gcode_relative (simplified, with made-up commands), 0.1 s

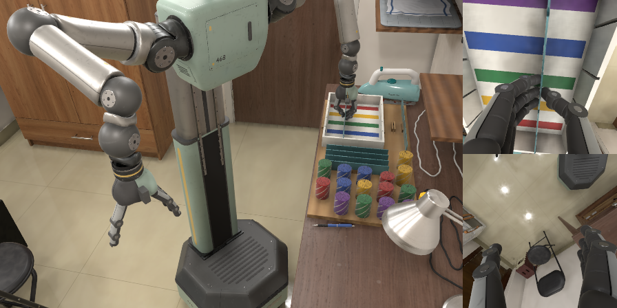R 420 -523 1188, 0 0 -100, 0 100 0, 126, tips 0 -75 145, 23 74 147, 0 74 147, -23 74 147. L 145 589 832, 4 4 -100, -81 -58 -5, 0, tips 0 9 144, 23 -6 146, 0 -6 146, -23 -6 146. Base. Camera 1081 -758 1880, -63 47 -61, 64 76 -7

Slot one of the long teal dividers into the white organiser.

T2 G91 G1 X0.7 Y-0.9 Z-0.6
